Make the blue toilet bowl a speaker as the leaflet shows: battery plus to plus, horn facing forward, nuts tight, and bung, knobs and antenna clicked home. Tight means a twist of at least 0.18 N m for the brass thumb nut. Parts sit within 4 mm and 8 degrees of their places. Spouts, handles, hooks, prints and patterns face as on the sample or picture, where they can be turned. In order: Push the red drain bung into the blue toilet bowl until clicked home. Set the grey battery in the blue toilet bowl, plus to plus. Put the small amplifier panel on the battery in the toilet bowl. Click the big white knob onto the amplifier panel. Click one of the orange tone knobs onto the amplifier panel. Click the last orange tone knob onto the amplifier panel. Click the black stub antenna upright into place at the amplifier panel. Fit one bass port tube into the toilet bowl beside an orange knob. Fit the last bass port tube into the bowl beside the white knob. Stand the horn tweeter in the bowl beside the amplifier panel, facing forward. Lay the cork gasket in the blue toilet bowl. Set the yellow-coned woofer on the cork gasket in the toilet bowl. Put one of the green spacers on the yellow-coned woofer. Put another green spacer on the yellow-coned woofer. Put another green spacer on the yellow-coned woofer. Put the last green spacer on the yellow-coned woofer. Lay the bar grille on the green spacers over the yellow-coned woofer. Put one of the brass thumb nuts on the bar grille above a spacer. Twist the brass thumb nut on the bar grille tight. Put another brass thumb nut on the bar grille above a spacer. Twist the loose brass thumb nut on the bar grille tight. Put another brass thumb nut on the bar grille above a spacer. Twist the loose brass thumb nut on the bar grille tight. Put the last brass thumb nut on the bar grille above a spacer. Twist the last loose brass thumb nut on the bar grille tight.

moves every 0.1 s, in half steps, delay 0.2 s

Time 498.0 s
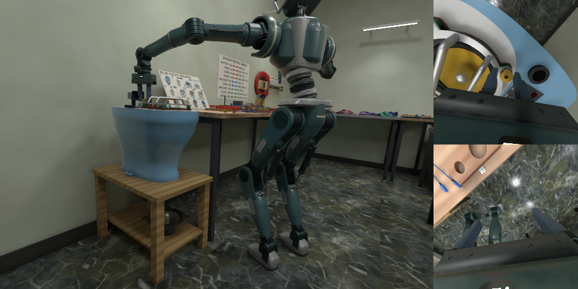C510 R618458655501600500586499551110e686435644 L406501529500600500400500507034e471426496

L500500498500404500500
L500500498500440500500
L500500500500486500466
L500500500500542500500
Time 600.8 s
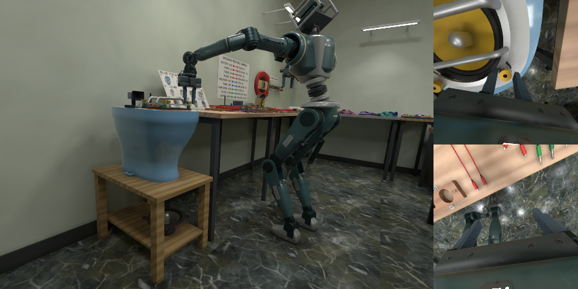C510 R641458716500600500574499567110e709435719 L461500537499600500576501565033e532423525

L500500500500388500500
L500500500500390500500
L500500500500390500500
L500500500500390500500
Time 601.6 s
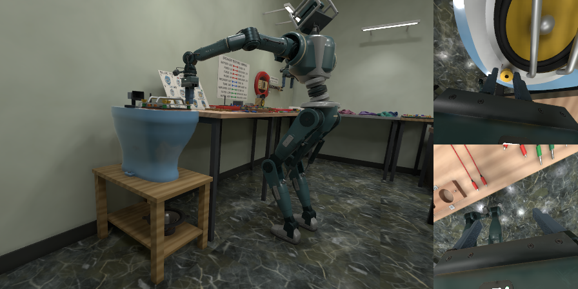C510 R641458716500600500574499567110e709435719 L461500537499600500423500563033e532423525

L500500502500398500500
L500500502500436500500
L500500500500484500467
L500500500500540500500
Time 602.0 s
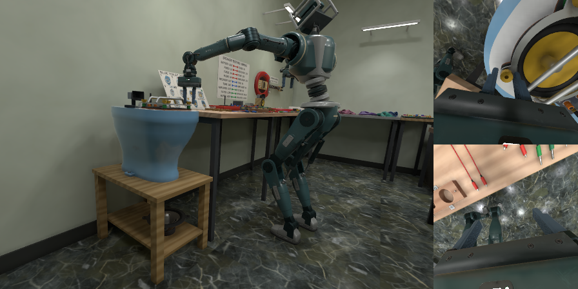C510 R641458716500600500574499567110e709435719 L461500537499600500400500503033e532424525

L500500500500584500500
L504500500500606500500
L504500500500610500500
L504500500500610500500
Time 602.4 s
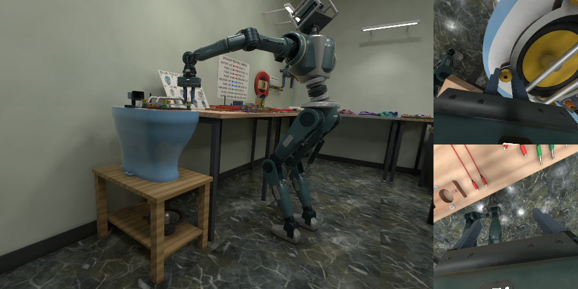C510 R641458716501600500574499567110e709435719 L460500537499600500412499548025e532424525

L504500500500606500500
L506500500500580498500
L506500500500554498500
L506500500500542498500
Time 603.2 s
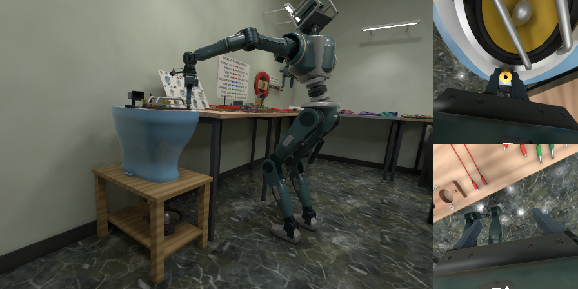C510 R641458716501600500574499567110e709435719 L460500537498600500489500599025e532423525

L506500498500594498500
L506500498498606498500
L506500498498610498500
L506500498498610500500
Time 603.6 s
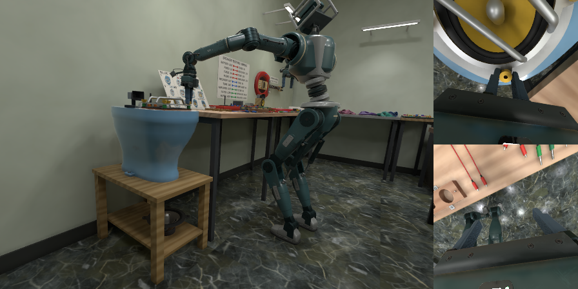C510 R641458716501600500574499567110e709435719 L460500537499600500542501591025e532424525

L506500498498608500500
L504500498498598498500
L504500498498586498500
L504500496498578500500
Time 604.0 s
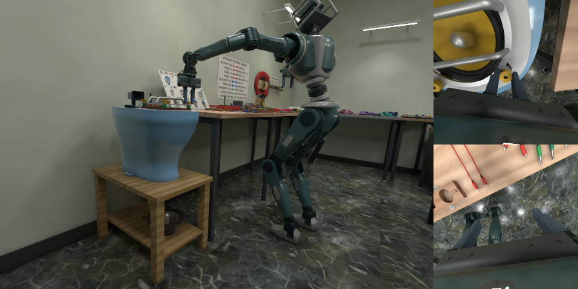C510 R641458716501600500574499567110e709435719 L460500537499600500594501534025e532424525

L504500496498578500500
L504500498498578500500
L504500498498578500500
L504500498498578500500
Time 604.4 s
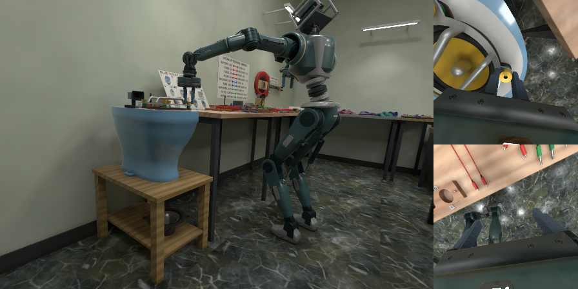C510 R641458716501600500574499567110e709435719 L461500537499600500597501477025e532424525

L500500500500490500500
hold
hold
hold
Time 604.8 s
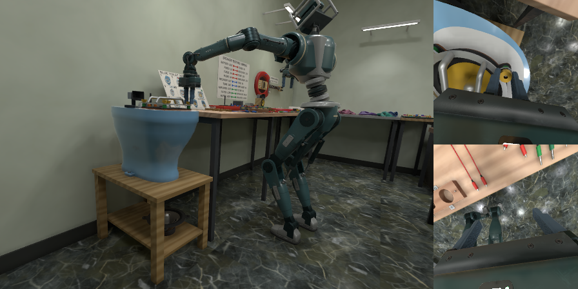C510 R641458716500600500574499567110e709435719 L461500537499600500592501462024e532424525

hold
L500500500500518500500
L500500500500532500500
L500500500500524500500
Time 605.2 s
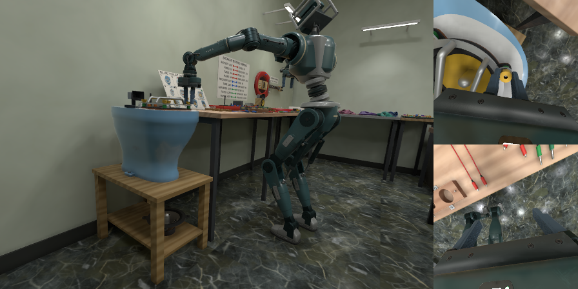C510 R641458716500600500574499567110e709435719 L461500537499600500590501457024e532424525

hold
hold
L500500500500512500500
L500500500500522500500
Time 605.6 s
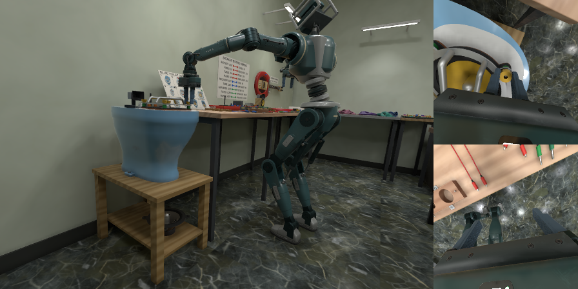C510 R641458716500600500574499567110e709435719 L461500537499600500586501448024e532424525

L500500500500516500500
hold
hold
L500500500500502500522
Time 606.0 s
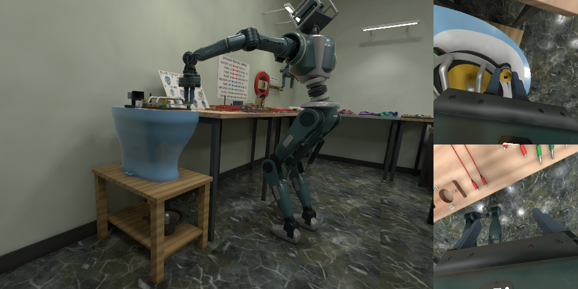C510 R641458716500600500574499567110e709435719 L461500537499600500580501441023e532424525

hold
hold
hold
hold
hold
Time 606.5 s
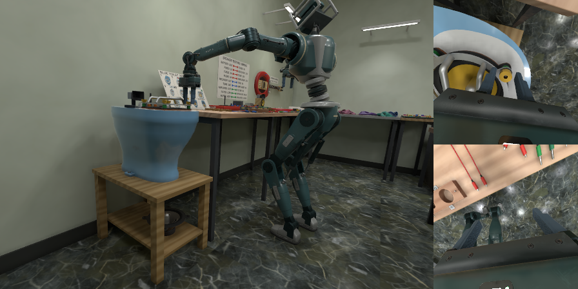C510 R641458716500600500574499567110e709435719 L461500537499600500580501440045e532424525

L500490500
L500472500
L500446500
L500420500
L508402503500500500535
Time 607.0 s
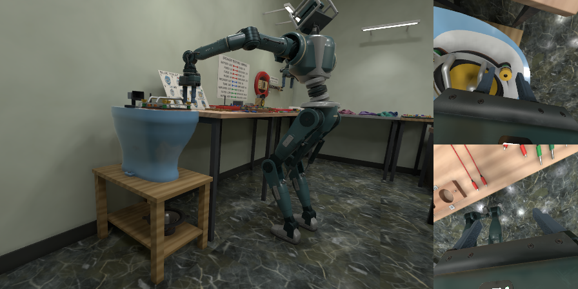C510 R641458716500600500574499567110e709435719 L461496537499600500580501440045e533420524

L522398507
L537404512
L551414517
L555436518
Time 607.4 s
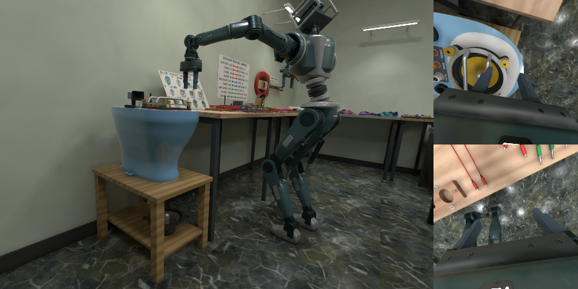C510 R641458716501600500574499567110e709435719 L464476538498600500580501440063e537404521

L545458513
L528476508
L512490503
hold
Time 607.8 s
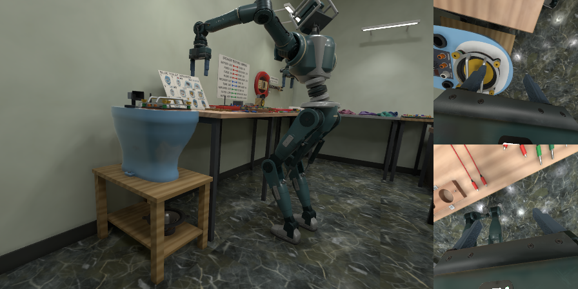C510 R641458716500600500574499567110e709435719 L474463541498600500580501440080e545393519

hold
hold
hold
hold
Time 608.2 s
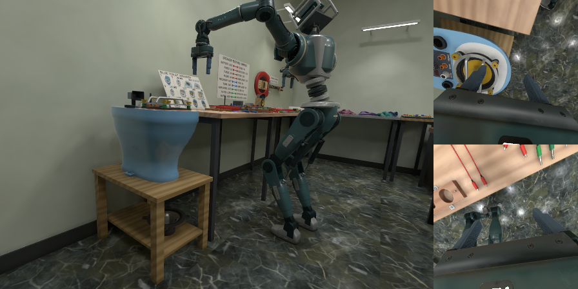C510 R641458716500600500574499567110e709435719 L475463541499600500580501440080e545393518

hold
hold
hold
hold
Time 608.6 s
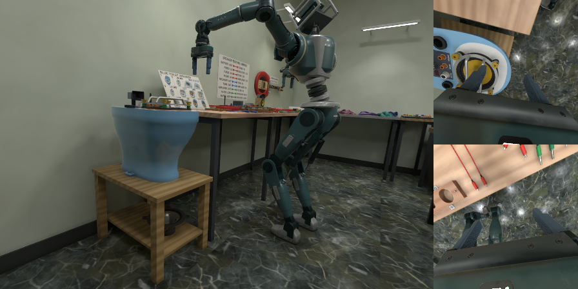C510 R641458716500600500574499567110e709435719 L475463541499600500580501440080e545393518

hold
hold
hold
hold
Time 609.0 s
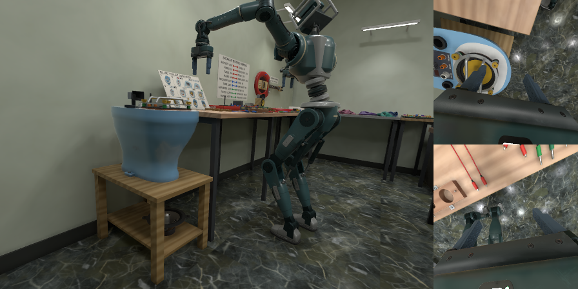C510 R641458716500600500574499567110e709435719 L475463541499600500580501440080e545393518

done
